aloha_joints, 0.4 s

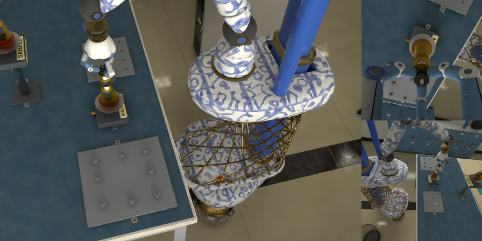R joints 12 21 18 98 -7 62 -161, 515 18 1021, 1 0 -100, -98 19 -1, 21, tips 0 -19 133, 16 9 133, -16 9 133. Torso joints 531. Base. Camera 531 942 2028, -17 -55 -82, -97 25 3
[0.217, 0.370, 0.321, 1.711, -0.126, 1.074, -2.806, 0.15, 0.000, -0.019, 0.133, 0.016, 0.009, 0.133, -0.016, 0.009, 0.133, 0.531, 0.000, 0.000, 0.000]

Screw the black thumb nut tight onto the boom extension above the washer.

[0.198, 0.371, 0.299, 1.709, -0.118, 1.075, -2.693, 0.04, 0.000, -0.016, 0.130, 0.010, 0.006, 0.129, -0.011, 0.006, 0.129, 0.531, 0.000, 0.000, 0.000]
